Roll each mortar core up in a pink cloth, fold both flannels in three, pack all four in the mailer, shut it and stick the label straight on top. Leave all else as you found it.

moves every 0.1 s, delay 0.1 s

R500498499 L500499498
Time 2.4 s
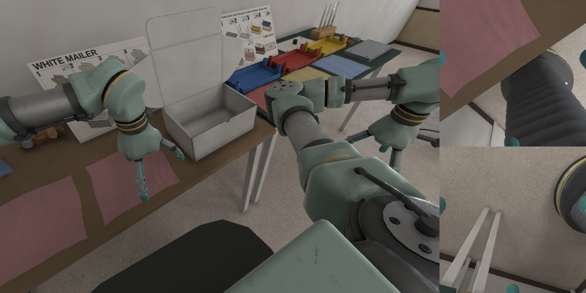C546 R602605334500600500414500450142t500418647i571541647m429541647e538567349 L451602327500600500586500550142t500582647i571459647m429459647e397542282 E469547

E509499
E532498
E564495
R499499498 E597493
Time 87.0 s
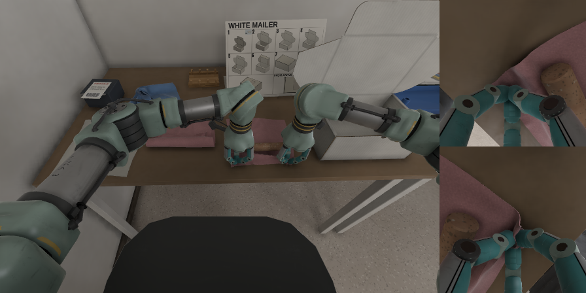C550 R558630340500600500500500400001t500495647i507507646m491506643e614567297 L515630340500600500500500600000t500501647i504493648m493495642e448573318 E500550

hold
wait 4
L500499499t500478485i473519477
L500498499t500487490i482514484m509506494
L500496499t500508498i502503495m495498501
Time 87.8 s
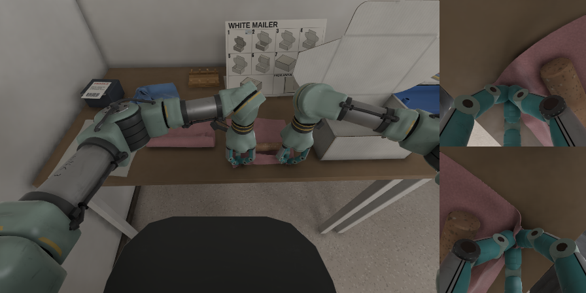C550 R558630340500600500500500400001t500495647i507507646m491506643e614567298 L517630339500600500500500600000t500501647i504493648m493495642e449573318 E500550

L499494499t500525500i518493499m484491504
L499492498t500527502i520492500m483490505
L498492498t500518501
L498492497
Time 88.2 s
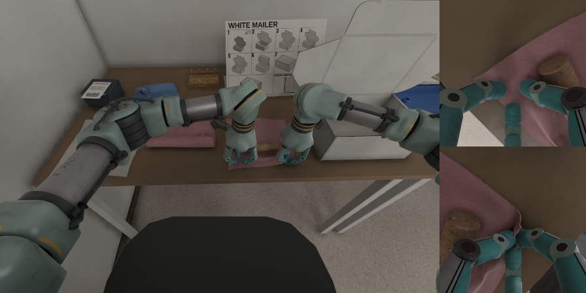C550 R558630340500600500500500400001t500495647i507507646m491506643e614567297 L517628339500600500500500600027t500522647i517489646m481489645e449572318 E500550

L497493497
L496494495
L496496495
L496497495
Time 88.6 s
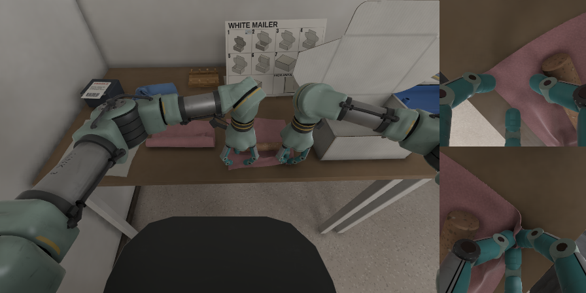C550 R558630340500600500500500400001t500495647i507507646m491506643e614567297 L516626338500600500500500600041t500529647i525485646m475486646e448571319 E500550

L497497496
hold
L498498498
hold
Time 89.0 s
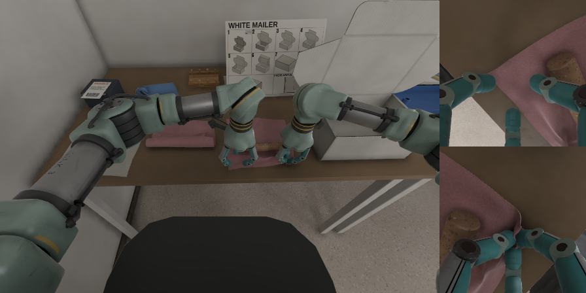C550 R558630340500600500500500400001t500495647i507507646m491506643e614567297 L515626337500600500500500600041t500529647i525485646m475486646e447570319 E500550

hold
hold
L500501500500498500500
L501502501500495500500
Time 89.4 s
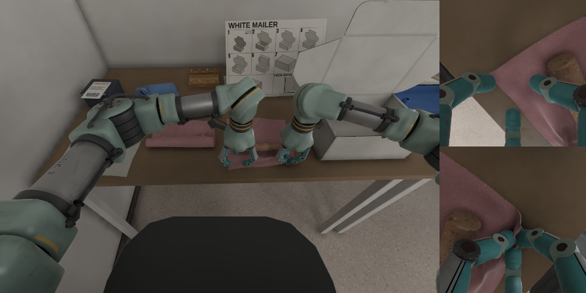C550 R558630340500600500500500400001t500495647i507507646m491506643e614567297 L515626337500600500500500600041t500529647i525485646m475486646e447570319 E500550

L503505501500491500500
L503506502500489500500e506503499
L503506501500491500500e504502499
L501506501
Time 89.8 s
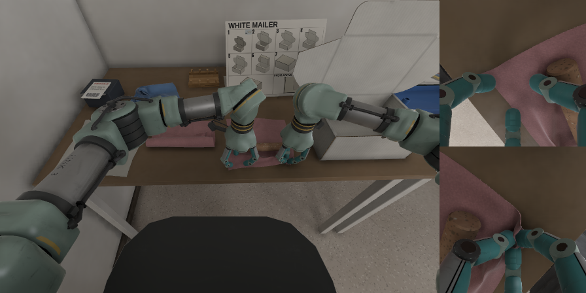C550 R558630340500600500500500400001t500495647i507507646m491506643e614567297 L516628338500600500489500599041t500529647i525485646m475486646e448572318 E500550

L500505500500498500500
L499504499
L500503499
hold
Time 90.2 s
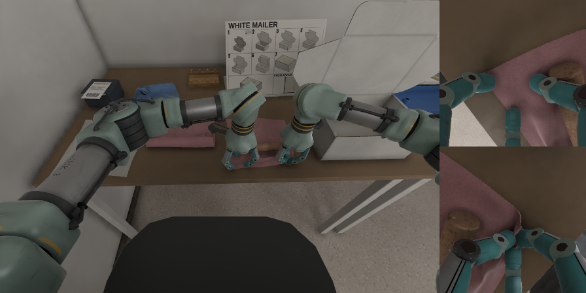C550 R558630340500600500500500400001t500495647i507507646m491506643e614567297 L516630338500600500486500599041t500529647i525485646m475486646e449572318 E500550

L499501499
hold
Lt500501500m499499501
hold
hold
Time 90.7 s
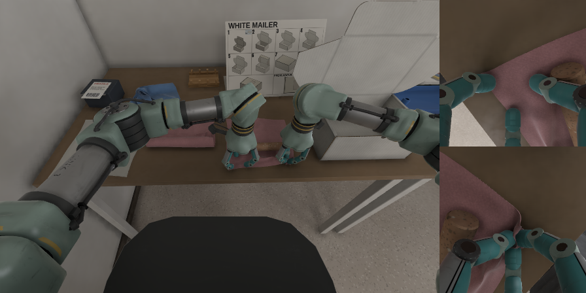C550 R558630340500600500500500400001t500495647i507507646m491506643e614567298 L516630338500600500486500599041t500529647i525485646m475486646e449573318 E500550

L499500500t500495500i497502500m504502500
L500500501
L500500502t500495500i497502500
L500500502t500495500i497502500m504502500
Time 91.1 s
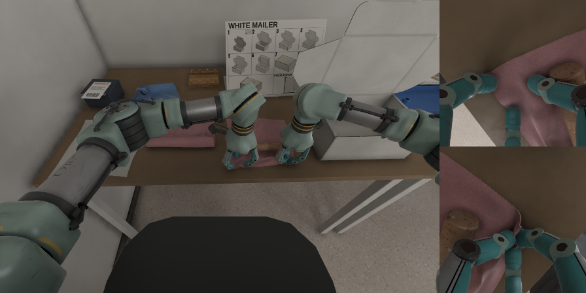C550 R558630340500600500500500400001t500495647i507507646m491506643e614567298 L517630338500600500486500599036t500526647i523487646m478487646e449573318 E500550

L500500502t500495500i497502500
L500500501t500495500i497502500m503502500
L500500501t500495500i497502500m503502500
L500500501t500495500i497502500m503502500
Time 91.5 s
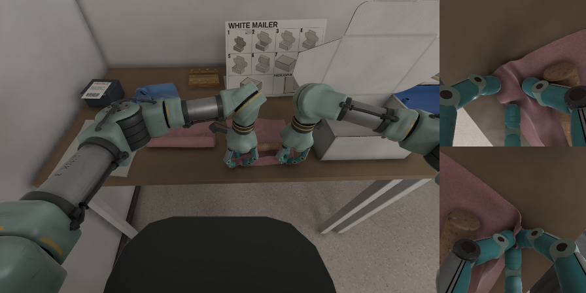C550 R558630340500600500500500400001t500495647i507507646m491506643e614567298 L517630339500600500486500599027t500520647i520489646m481489646e450572318 E500550

L500500502t500495500i496502500m504502500
L500500502t500495500i496502500m504502500
L500500502t500495500i496502500m504502500
L500500502t500495500i496502500m504502500
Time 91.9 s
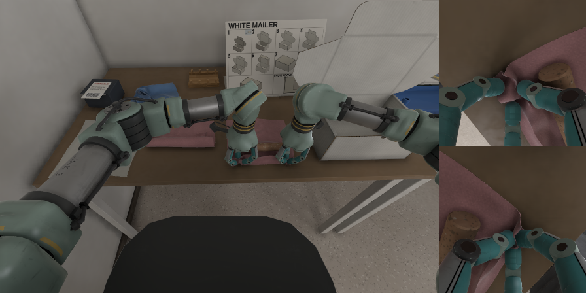C550 R557630340499600500500500400001t500495647i507507646m491506643e614567298 L517630340500600500486500599017t500514647i516491646m484491646e451572318 E500550

Lt500495500i496502500m504503500
Lt500495500i496503500m504503500
Lt500495500i496503500m505503500
Lt500494500i496503500m505503500
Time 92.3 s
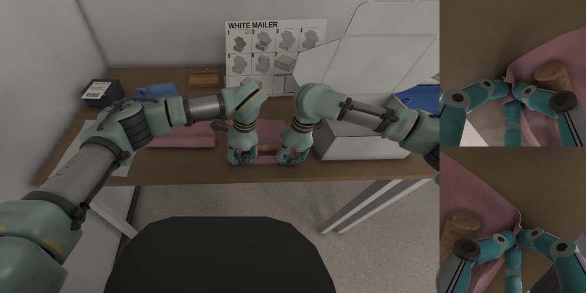C550 R557630340499600500500500400001t500495647i507507646m491506643e614567298 L518630341500600500486500599008t500508647i511493647m487493647e451572318 E500550

Lt500494500i496503500m506503500
Lt500494499i495503499m501500499
Lt500498498i494505498
Lt500492496i493505496m508505496
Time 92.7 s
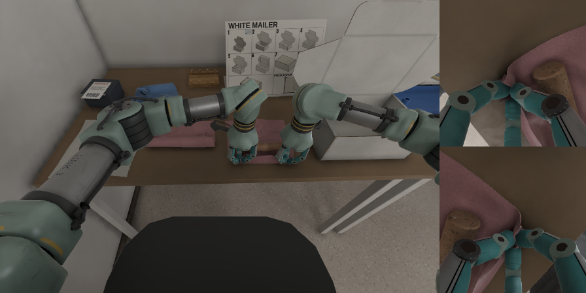C550 R557630340499600500500500400001t500495647i507507646m491506643e613568298 L518630341500600500486500599004t500505649i510493648m488493648e451572318 E500550

Lt500484491i483511489m519511490
Lt500477486i475516481m527515482
R500500498 Lt500474483i472518477m529517478
R500499498 L499500499i475517479
R500497499 L499498499i477516480
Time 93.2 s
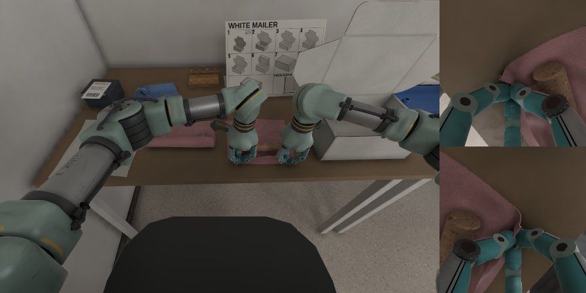C550 R557630340499600500500500400001t500495647i507507646m491506643e614567298 L518630341500600500486500599000t500504648i504495646m490494647e451572318 E500550

R499495500 L499496500500501500500
R499492500 L499493500
R499491500 L499491500
R499490500 L499490500500501500500
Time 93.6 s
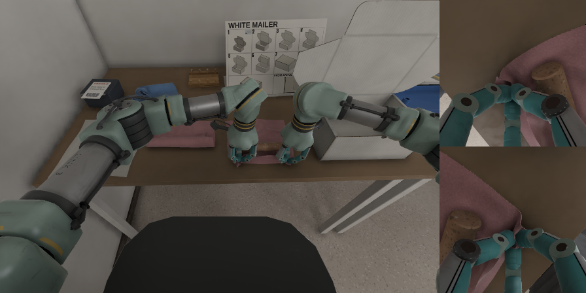C550 R557629340499600500500500400001t500495647i507506646m491506643e613567297 L518629341500600500487500599000t500504648i504495646m490494647e451571318 E500550

R499490500 L499490501500502500500
R499491500 L499491501
R499493500 L499492500
R500494500 L499494500500501500500
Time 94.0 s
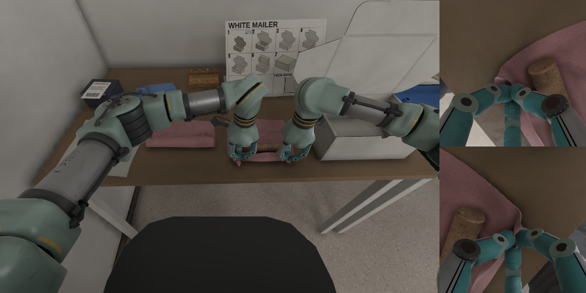C550 R557626340499600500500500400001t500495647i507506647m491506643e614565298 L518626342499600500489500599000t500504648i504495646m490494647e451569319 E500550

hold
hold
R499498499
hold
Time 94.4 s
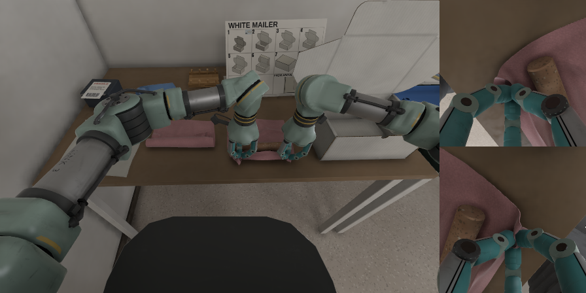C550 R557625341499600500500500400001t500495647i507506647m491506643e614564298 L518625342499600500489500599000t500504648i504495646m490494647e451568319 E500550

hold
hold
R499497500 L498497499
R499495502 L498495501500501500500
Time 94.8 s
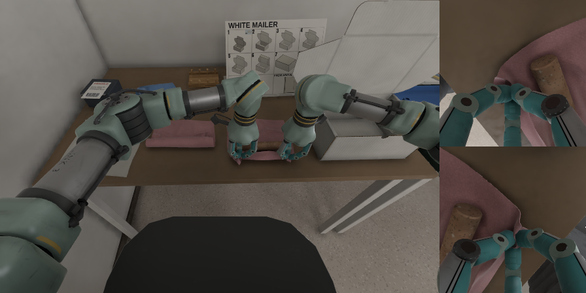C550 R557625341499600500500500400001t500495647i507506647m491506643e614564298 L518625342499600500489500599000t500504648i504495646m490494647e451568319 E500550

R499493504499500500500 L498493503499503499500
R499492506 L499492504499504499500
R500492507498500500500 L499492505499504500500
R499492507 L499492505499504500500
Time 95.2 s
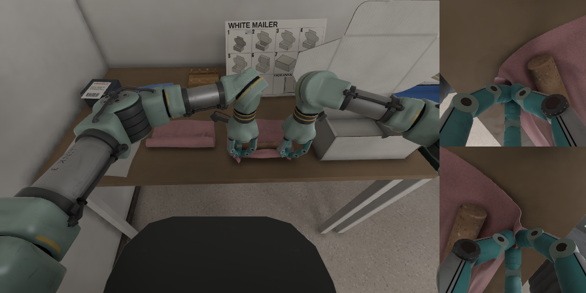C550 R557623342499600499500499400001t500495647i507506647m491506643e613563299 L517623343500600499492501600000t500504648i504495646m490494647e451566319 E500550

R499492508 L499492506498503500500
R499493508499500500500 L498493507
R499494509 L498494508498501500500
R500495509498500500500 L498495508
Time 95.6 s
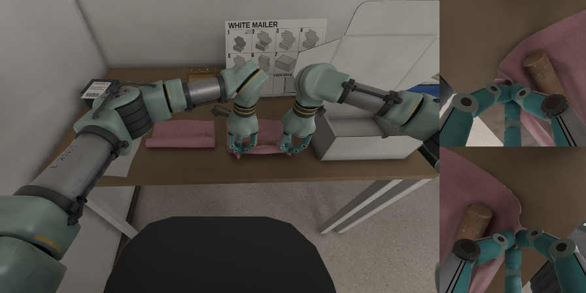C550 R557621345499600497500497400001t500495647i507506647m491506643e611562300 L518621345500600497496503600000t500504648i504495646m490494647e453564319 E500550

R500495510 L498496509499500500500
R499495510 L499496509499500500500
R499496510499500499500 L499496509499500500500
R499496509499500499500 L499496510499500500500
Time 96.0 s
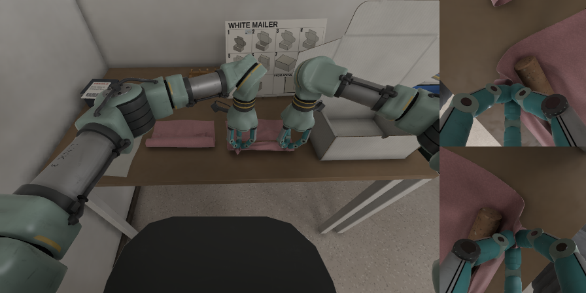C550 R557620349499600495500495400001t500495647i507506647m491506643e608561302 L517620349500600495496505600000t500504648i504495646m490494647e454562319 E500550

R500497509 L498497510499500500500
R499497509499500500500 L498498510499500500500
R499498510 L499498509
R499498510 L499498509
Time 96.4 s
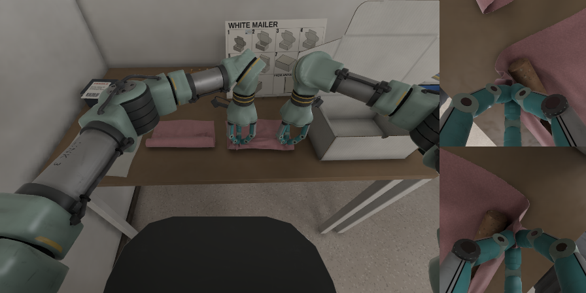C550 R557619352500600494500494400001t500495647i507506647m491506643e606560304 L517619353500600494496506600000t500504648i504495646m490494647e457561319 E500550

R500499510 L499499510
R500499509 L498499510
R500500509 L499500509
R499500509501500500500 L499500509501500500500
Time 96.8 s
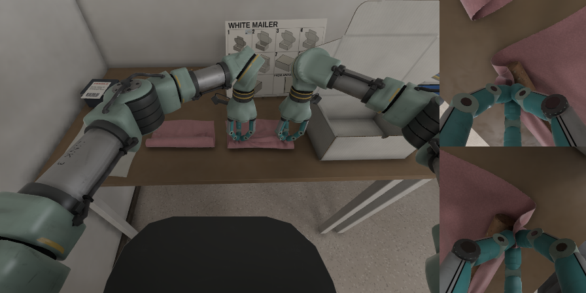C550 R557619356499600493500493400001t500495647i507506647m491506643e603560306 L517619356500600493496507600000t500504648i504495646m490494647e460560319 E500550

R499501509 L499501509
R499501509502500500500 L498501509502500500500
R500502509 L498502509
R499502509503500499500 L498502508503500500500
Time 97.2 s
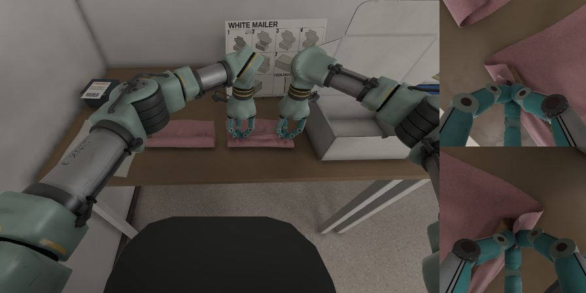C550 R557620360499600494500494400001t500495647i507506647m491506643e601561307 L517620360500600494496506600000t500504648i504495646m490494647e463559319 E500550

R499503508503500500500 L499503508503500500500
R499503508504500500500 L499504507504500500500
R500503506504500500500 L499504506504500500500
R500502504 L498503504
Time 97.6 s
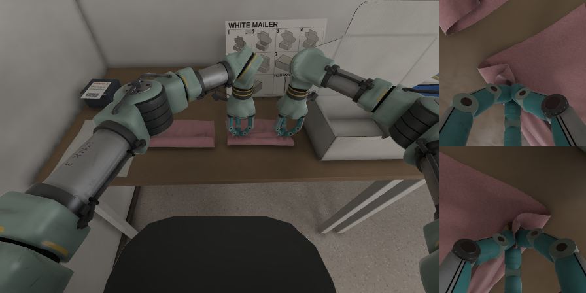C550 R557622364499600497500497400001t500495647i507506647m491506643e599563308 L518622364500600497496503600000t500504648i504495646m490494647e465560318 E500550

R499501502 L498501501502500500500
hold
hold
hold
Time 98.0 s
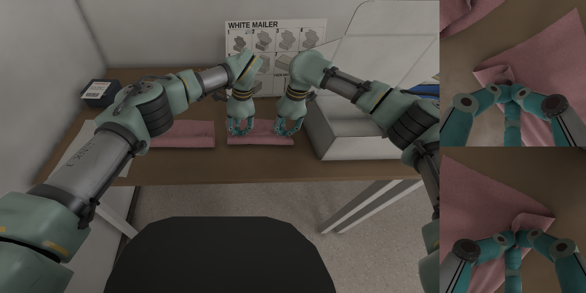C550 R557623365499600499500499400001t500495647i507506647m491506643e599564308 L517623365500600500496500600000t500504648i504495646m490494647e464561318 E500550

Rt500521486i474483479m517490488 L499499499t500476484
R500499499t500513491i482487487m511493493 Lt500485489i486511487m520512485
R500500500t500496497i499497496m499500500 L499500500t500505498i502501497m504502495
Rt500484500i511504500m490505504 Lt500514499i514494501m492495499
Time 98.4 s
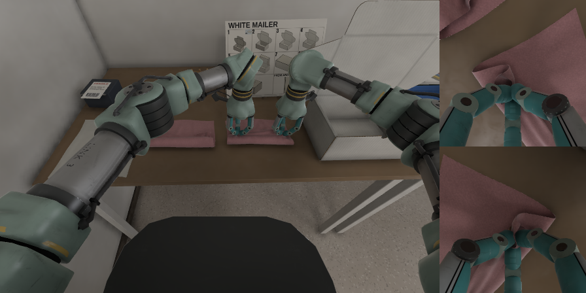C550 R557623365499600499500499400001t500494647i507506646m491505643e599564308 L517623366500600500496500600000t500505647i504495645m490494647e465561318 E500550

R499499500t500483500i514506500m489507504 Lt500517499i516492502m490493500
R498497500t500486502i513507502m489507504 L499498499t500515500i514492503m489493502
R498496500t500495500i506503501m490507503 L499496500t500507500i506497501m495497501
R498495500m491506503 L499494500
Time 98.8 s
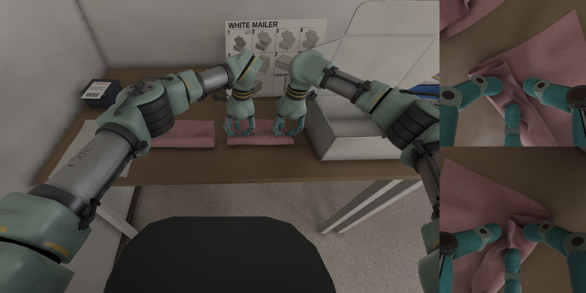C550 R558623366499600500500500400028t500476647i520511646m482510646e599564308 L517623366500600500496500600029t500523646i519488646m481489646e465561318 E500550

R498494500t500501500 L499492499
R499492499 L499491498
R499490499m500499500 L499490498
R499489499m504497499 L499489498
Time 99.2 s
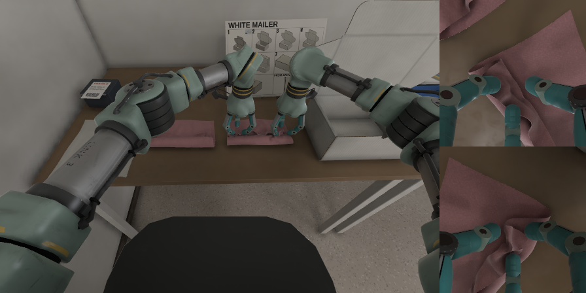C550 R557621366499600499500499400034t500477647i520511646m475515648e598563308 L517621366499600500496500600031t500524646i520488647m480488647e465560318 E500550

R499488499 L499488498
R499488498 L498489498
Rm502499499 L498492499
L498495499
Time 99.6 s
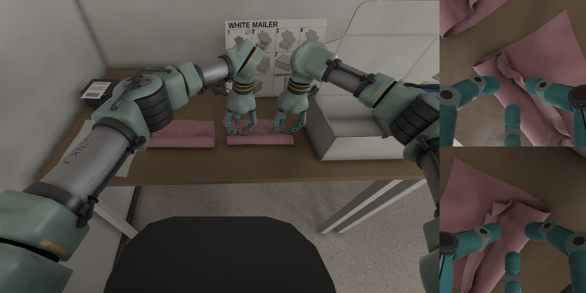C550 R557618366499600500500500400031t500477647i520511646m479512647e599561309 L517617366500600500496500600031t500524646i520488647m480488647e465557318 E500550

R499497499
L499498498
hold
hold
hold
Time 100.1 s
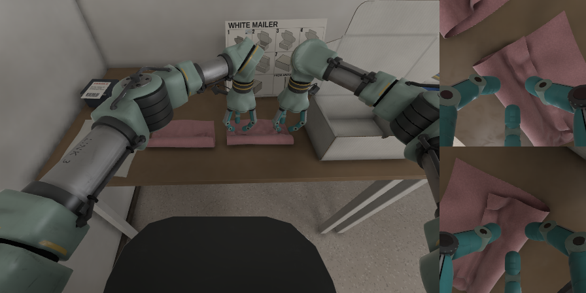C550 R557617366499600499500499400030t500477647i520511646m480512646e599560309 L517617366500600500496500600031t500524646i520488647m480488647e465557318 E500550

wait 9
R496495497504500500500 L494495497500499500500
R493491494508500500500 L487490497500498500500
R489485490514500500500 L478484496500496500500
R485481488518500500500 L471480494500495499500
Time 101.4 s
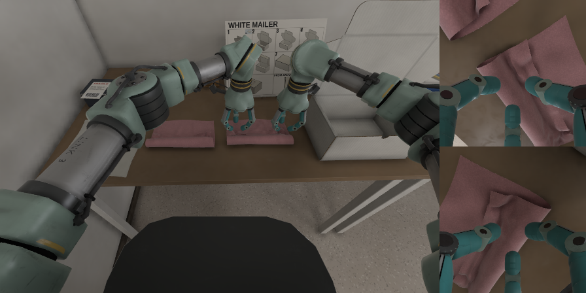C551 R556616365499600505500505400030t500477647i520511646m480512646e600560308 L515615366499600500495500600031t500524646i520488647m480488647e463556319 E500550

R483480487520500500500 L466478493500494499500
R483482488521500500500e509502494 L463478493500494500500e463494502
R484487489521500500500 L460480494500493500500
R486491490521500500500 L458483494500492500500
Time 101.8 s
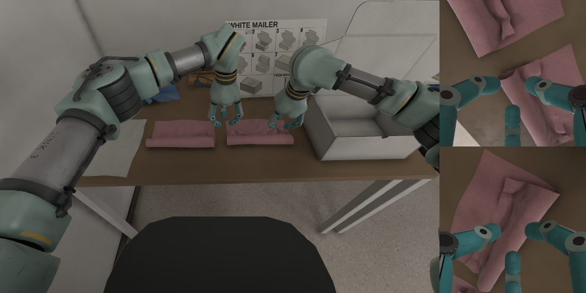C550 R551609362500596529500529404030t500477647i520511646m480512646e607559304 L504608364500600501488499599031t500524646i520488647m480488647e450553320 E500550

R487495491521500501500 L456485494499491500500
R487498492521500500500 L454486493499491500500
R487500492521500500500 L451486493499491500500
R487500492521500500500 L449486493500491500500
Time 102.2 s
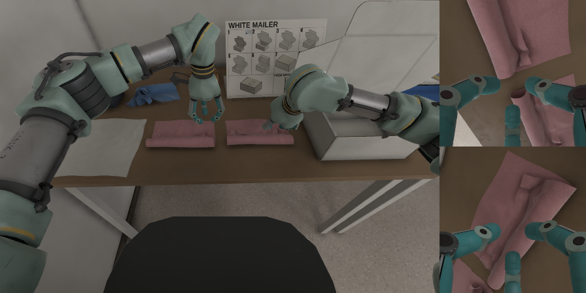C550 R547608360500585553500553415030t500477647i520511646m480512646e610563301 L488603363500600500477500597031t500524646i520488647m480488647e435551320 E500550

R488500492521500500500 L446486493500490500500
R488500493521500500500 L445487493500489500500
R489501494521500500500 L443488493500489500500
R489501494521500500500 L442489493499488500500
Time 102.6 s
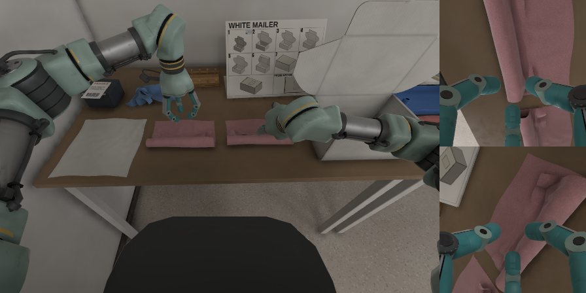C550 R543608359500569573500573431030t500477647i520511646m480512646e611570299 L470599361500600501465499594031t500524646i520488647m480488647e418549316 E500550

R490501494520500500500 L442490493499488500500
R491501495519499500500 L442491493500488501500e463499481
R492501496519500500500 L442493493500489501500
R493502497519500500500 L442494492500489500500
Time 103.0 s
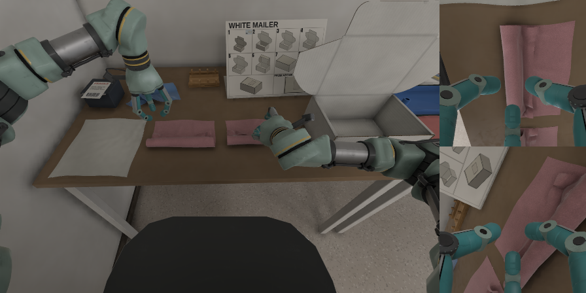C550 R539608358499549587500587451030t500477647i520511646m480512646e609579297 L449595359500600500452500588031t500524646i520488647m480488647e403547309 E500550

R494502497518500500500 L441494493500488500500
R495502497517500500500 L443495493500488500500
R496501498514500500500 L452496494500490501500
R497501498511500500500 L463497495500492500500
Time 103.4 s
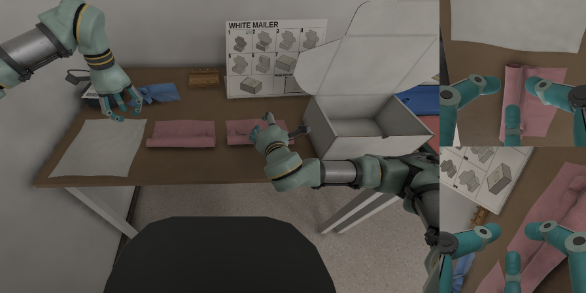C550 R537609357500530595500595470030t500477647i520511646m480512646e608588295 L429594357500600500440500580031t500524646i520488647m480488647e390547300 E500550

L479498497
hold
hold
L500498499500500501500
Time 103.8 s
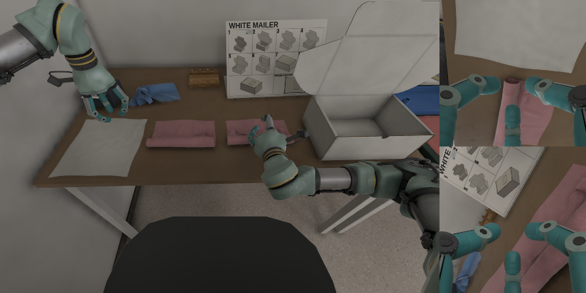C550 R537609357500523597500597477030t500477647i520511646m480512646e607591294 L421594356500600500436500577031t500524646i520488647m480488647e385546296 E500550

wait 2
L501499499
hold
R501499499 L502499499
R502499499 L503499499
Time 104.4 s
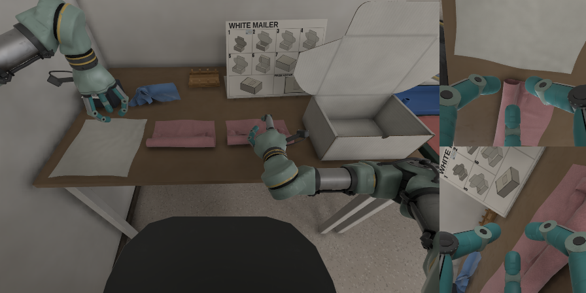C550 R537609357500523597500597477030t500477647i520511646m480512646e607591294 L421594356500600500436500576031t500524646i520488647m480488647e385546296 E500550

hold
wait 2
Ri499500500
Rt500505501i499500502m501499502
Rt500522500i497500505m503498504
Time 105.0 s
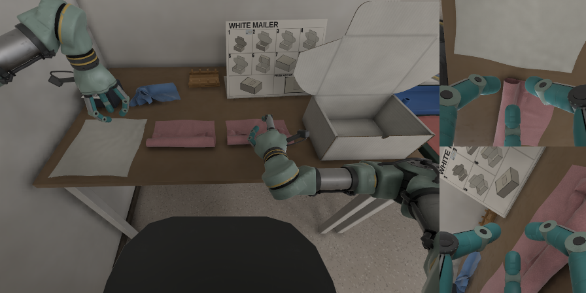C550 R537609357500523597500597477030t500477647i520511646m480512646e607591294 L422594356500600500436500577031t500524646i520488647m480488647e385546296 E500550

Rt500541493i494500506m502498508
Rt500545485i493500506m503498507
Rt500532485i494500503m504497503
Ri495499501
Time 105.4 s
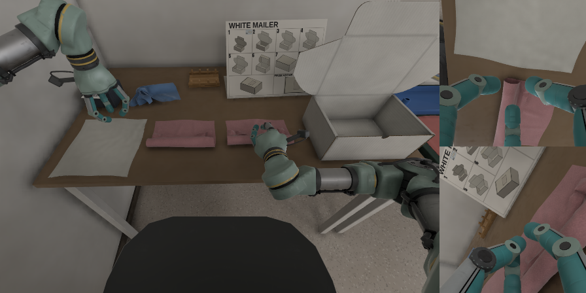C550 R537609357500523597500597477023t500515642i517513654m480511655e607591294 L422594356500600500436500577031t500524646i520488647m480488647e385546296 E500550

Rt500506495i496499500m503498500
Rt500505496i499500500
Rt500498501
Rt500492506
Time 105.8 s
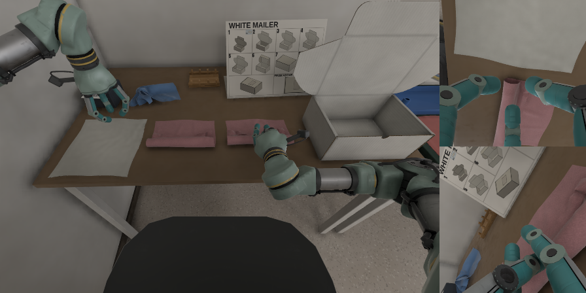C550 R537609357500523597500597477029t500532631i512512655m484509655e607591294 L422594356500600500436500577031t500524646i520488647m480488647e385546296 E500550

hold
Rt500491506
Rt500491505
Rt500491505
